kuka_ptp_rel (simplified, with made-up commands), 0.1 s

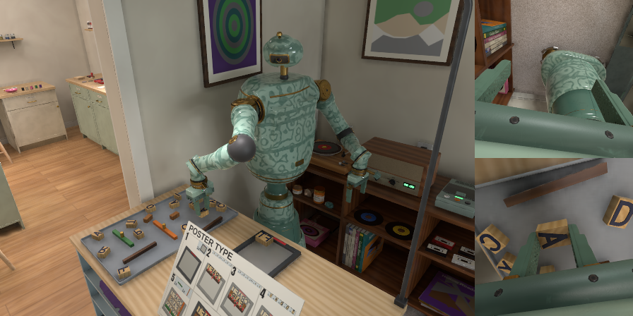R joints 93 38 131 134 99 75 -26, 27 -473 921, 1 2 -100, 9 -100 -2, 39. L joints 15 35 -41 113 74 -119 86, 330 207 839, 0 0 -100, 0 -100 0, 110. Torso joints 416. Base. Camera 1048 -1099 1711, -70 57 -42, 64 76 -4

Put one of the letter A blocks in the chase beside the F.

R: PTP_REL {A1 2.42, A2 -1.83, A3 0.08, A4 0.94, A5 1.09, A6 -2.23, A7 9.26}
R: GRIP(29.9)
L: PTP_REL {A1 -0.03, A2 0.00, A3 -0.02, A4 0.06, A5 -0.04, A6 -0.02, A7 0.06}
